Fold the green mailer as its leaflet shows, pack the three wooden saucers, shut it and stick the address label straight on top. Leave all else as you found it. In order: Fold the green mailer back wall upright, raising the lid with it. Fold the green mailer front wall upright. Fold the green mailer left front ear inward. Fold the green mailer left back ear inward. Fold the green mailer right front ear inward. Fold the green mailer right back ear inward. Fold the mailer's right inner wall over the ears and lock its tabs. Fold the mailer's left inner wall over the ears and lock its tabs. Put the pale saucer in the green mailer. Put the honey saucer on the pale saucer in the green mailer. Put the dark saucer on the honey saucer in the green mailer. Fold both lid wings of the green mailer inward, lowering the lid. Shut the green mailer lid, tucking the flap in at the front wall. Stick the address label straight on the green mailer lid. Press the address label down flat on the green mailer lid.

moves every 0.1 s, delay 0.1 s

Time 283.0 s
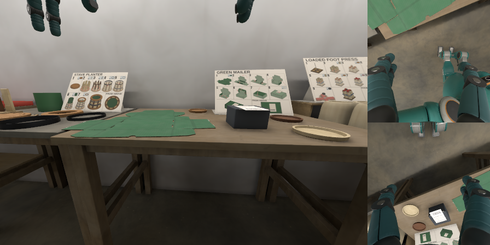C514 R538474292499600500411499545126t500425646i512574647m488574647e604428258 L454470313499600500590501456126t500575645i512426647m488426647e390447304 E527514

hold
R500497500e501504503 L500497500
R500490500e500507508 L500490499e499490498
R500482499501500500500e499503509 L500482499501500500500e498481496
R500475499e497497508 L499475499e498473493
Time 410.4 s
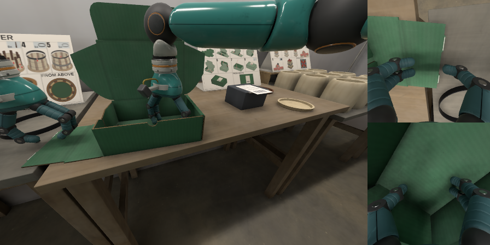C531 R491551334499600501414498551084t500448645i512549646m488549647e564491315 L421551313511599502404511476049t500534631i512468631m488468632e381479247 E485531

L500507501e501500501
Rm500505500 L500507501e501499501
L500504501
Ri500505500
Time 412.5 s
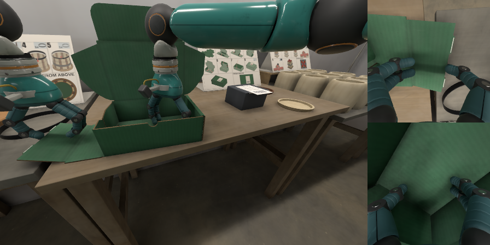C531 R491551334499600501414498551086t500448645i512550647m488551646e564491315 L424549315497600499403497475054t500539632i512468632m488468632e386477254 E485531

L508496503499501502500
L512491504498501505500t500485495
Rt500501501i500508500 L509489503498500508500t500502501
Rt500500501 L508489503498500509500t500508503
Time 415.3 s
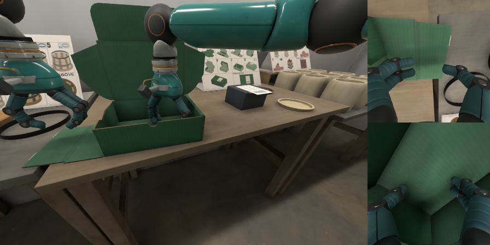C531 R491551334499600501414499551086t500448645i512551646m488551646e564491315 L427542315495600498403495476049t500533630i512468632m488468632e386475254 E485531

L485518497502500492500
L488523498e495506491
L493517499
hold
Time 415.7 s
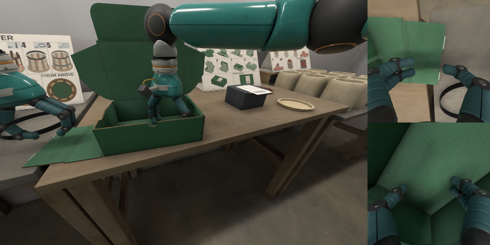C531 R491551334499600501414498551086t500448646i512551647m488551647e564491315 L421548314511599502403511476049t500533630i512468632m488468632e381478247 E485531

Ri500505500m500499500
hold
L500501501
Rt500501500 L501505501
L502509501
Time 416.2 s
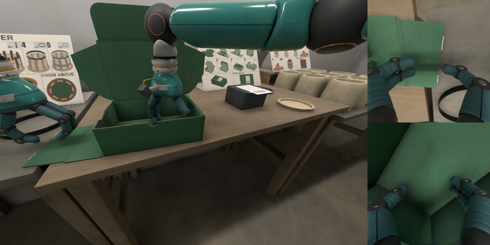C531 R491551334499600501414498551086t500448646i512551647m488551647e564491315 L420550314510599503403511476049t500533630i512468632m488468632e381478247 E485531

L503510501
L503508502
L504505502
Ri500504500 L506502502
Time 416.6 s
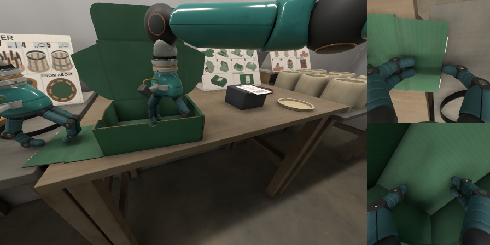C531 R491551334499600501414498551086t500448645i512551647m488551647e564491315 L421554314510599502403511476049t500533630i512468632m488468632e382480248 E485531

L508501502
Rm500498500 L509500503500500500500
L508498502499500501500
L507495502499500503500t500495500
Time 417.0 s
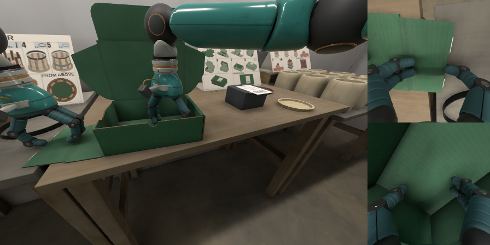C531 R491551334499600501414498551086t500448645i512551646m488551647e564491315 L423554314509600502403510476054t500538631i512468632m488468632e383480249 E485531

L506493502499500504500t500493499
Rt500502501 L506491502499500505500t500491498
L507491502499500505500t500490497
L508491502499500505500t500489496
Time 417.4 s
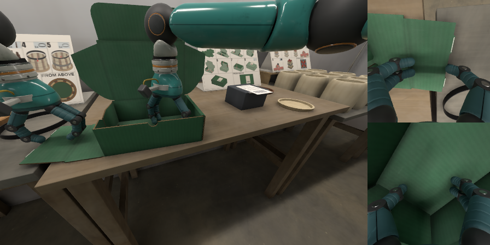C531 R491551334499600501414498551086t500448646i512551646m488551646e564491315 L424550315502600500403502475054t500539632i512468632m488468632e384479251 E485531

L507495502499501503500t500488496
L506498502t500488496
Rt500502500 Lt500488496
Lt500487495
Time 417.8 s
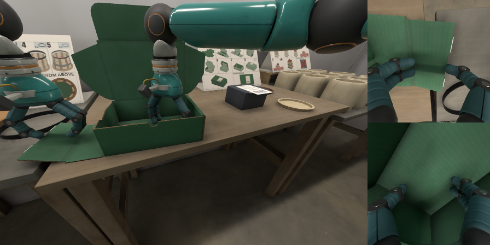C531 R491551334499600501414499551086t500448646i512551646m488551646e564491315 L425549315498600499403497475053t500538632i512468632m488468632e386477254 E485531

hold
Rt500503500 L505499502500500500500t500486495
L505498502t500486495
L506496502499501502500
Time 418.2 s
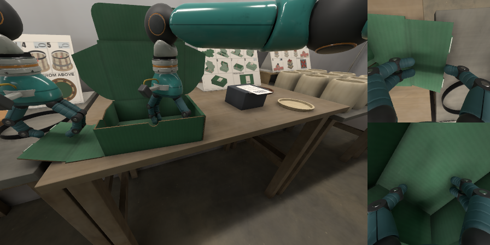C531 R491551334499600501414499551086t500448646i512550646m488551646e564491315 L424548315497600499403496475051t500536630i512468632m488468632e386477254 E485531

L508494503499501503500t500487496
L510493503499501504500t500488497
Ri500505501m500499501 L512493503499501504500
L513494504499500505500t500489498
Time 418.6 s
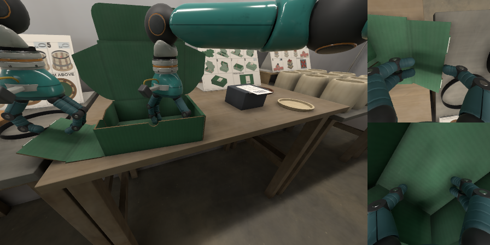C531 R491551334499600501414499551086t500448645i512551646m488551646e564491315 L425546315492600498403491475049t500533630i512468632m488468632e387476256 E485531

L515495504499500505500
Rt500503500 L515496504498501505500
L515497504498501505500t500489498
Rm500499500 L515499504498501505500
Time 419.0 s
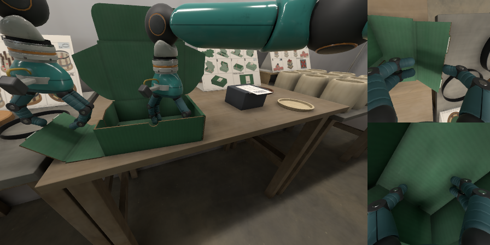C531 R491551334499600501414498551086t500448645i512551647m488551647e564491315 L428542316482598495405481476048t500533630i512468632m488468632e391474261 E485531

L514501504499501505500
Ri500505500 L510503503t500490499
hold
Ri500505500 L503506501t500492500
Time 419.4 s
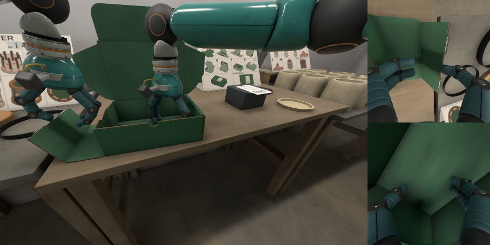C531 R491551334498600501414498551086t500449645i512551647m488551647e564491315 L432540317475597494406474476046t500531629i512468632m488468632e396473266 E485531

Lt500494500
Lt500495501
L501507500499500497500t500494500i500501499m500501499
Rt500502501 L491508498501500491500t500495500
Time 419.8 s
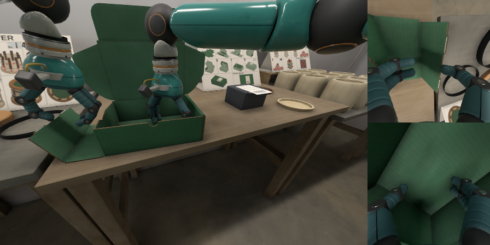C531 R491551334499600501414498551086t500448645i512551647m488551647e564491315 L432540317475597494406474476045t500530629i512468632m488468632e396473266 E485531

L479509495503500485500t500496500i500499500m500499500
Rm500498500 L473509494504500482500t500498501i500501500m500501500
L474508494504501481500
Ri500505500 L478511496505500482500t500503500e476502466
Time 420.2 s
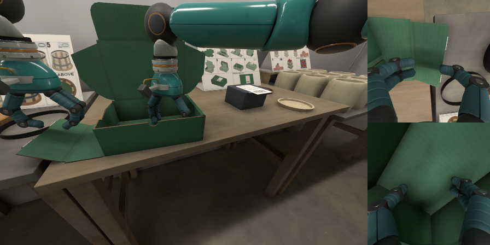C531 R491550334499600501414499551086t500448646i512551647m488551647e564491315 L424542314495600498403495476042t500528630i512468631m488468631e387474256 E485531

L484517497505500483500t500503500
L492519499504500485500t500503500
Rt500502500 L501517502503500487500
L512511504502500492500
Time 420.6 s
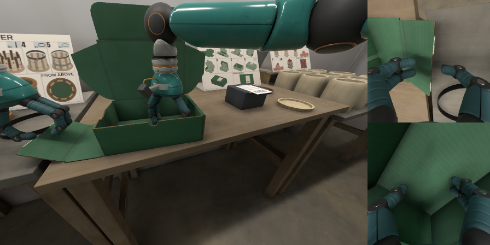C531 R491550334499600501414499551086t500448646i512551647m488551647e564491315 L419548313517599504404517476044t500530630i512469631m488469631e379477244 E485531

L520503506t500499500i500502500m500502500
L522491506499500501500t500499500
L520481505499500503500i500501500m500501500
L520474506499500505500i500501500m500501500
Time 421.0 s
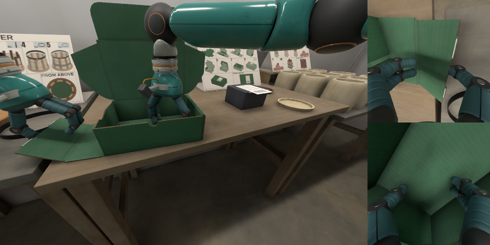C531 R491550334499600501414499551086t500448646i512551647m488551647e564491315 L427547315522597505406523476043t500531630i512471631m488470631e380479246 E485531

L523472506498500506500
L526472507498500505500
L528474507499500504500t500499499
L530477508t500498499e516488521
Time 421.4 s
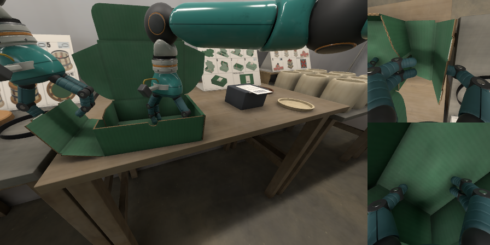C531 R491550334499600501414499551086t500448646i512551647m488551647e564491315 L437535318515599504404515476043t500531630i512471631m488471631e385475253 E485531

L531479508
L532483509
L529487508
L504491502500500499500t500498499
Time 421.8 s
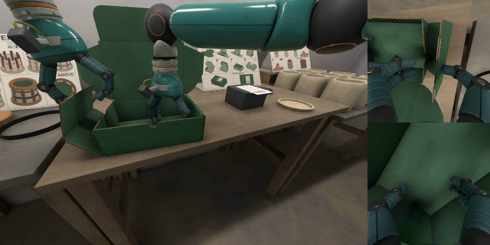C531 R491551334499600501414499551086t500448646i512551646m488551647e564491315 L450527321514599504404514476042t500531630i512471631m488471631e392471262 E485531

L475494495501500498500t500498499
L459497491501500497500
L458497490501500497500
L458498491501500497500t500499500
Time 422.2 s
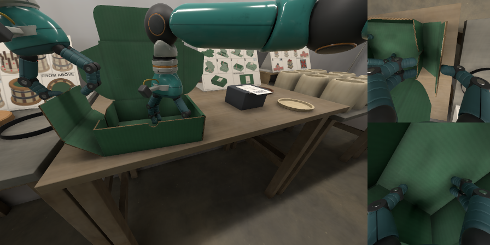C531 R491551334499600501414499551086t500448646i512551646m488551646e564491315 L441524319516599505404517476041t500529629i512471631m488471631e388470258 E485531

L458499490502500497500t500500501e478493469
L457503489503500495500t500501501e478494464
L457508488504501493500e479498461
Ri500504500 L460513488505501492500t500501500
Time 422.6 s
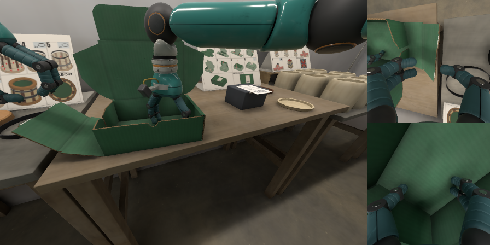C531 R491551334499600501414499551086t500448646i512551646m488551646e564491315 L423524314523597509406524477041t500529630i512471631m488471631e378467244 E485531

L467519489505500492500t500501500
L478526493504500493500
L489533496503500495500
L496538497502500496500
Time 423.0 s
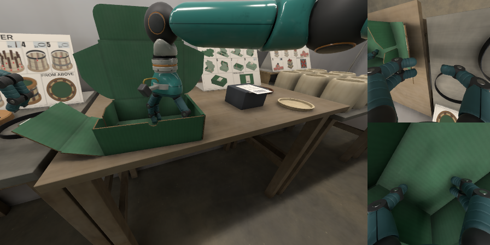C531 R491550334499600501414499551086t500448645i512551646m488551646e564491315 L411533310533593515409536480042t500530630i512471631m488471631e372469230 E485531

L500535498502500496500
L511516502502500496500
Ri500504501 L524495506
Rt500502500 L530482508501500498500e503495511
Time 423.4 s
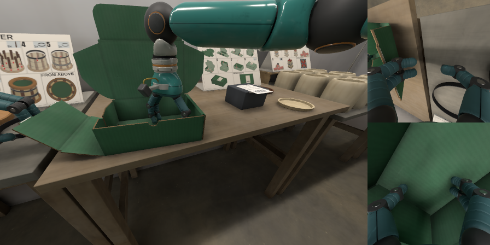C531 R491550334499600501414499551086t500448645i512551646m488551646e564491315 L414543310539591518411542481042t500530630i512471631m488471631e372475228 E485531

L530479508501501497500e503494511
L528478508501501496500i500499500
L529480508500500496500
L533486508500500496500
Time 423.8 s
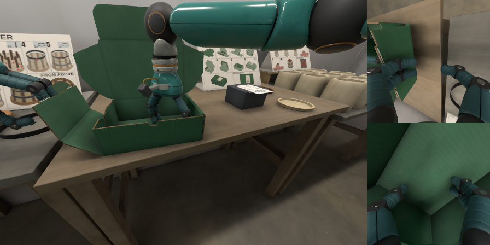C531 R491550334499600501414498551085t500448645i512551647m488550647e564491315 L427533313543589519413546482042t500530630i512471631m488471631e373474233 E485531

L535492509501500497500
L536495510501500497500
L535498510501500496500
L534505509502498494500e508510513
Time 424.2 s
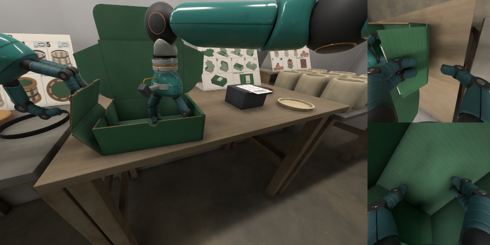C531 R491550334498600501414498551085t500448645i512551647m488550647e564491315 L442530316547586520415550483042t500530630i512471631m488471631e376476239 E485531

L532511508503496492500e506513507
L520509505502497494500i500499500
Ri500504500
Rm500500501
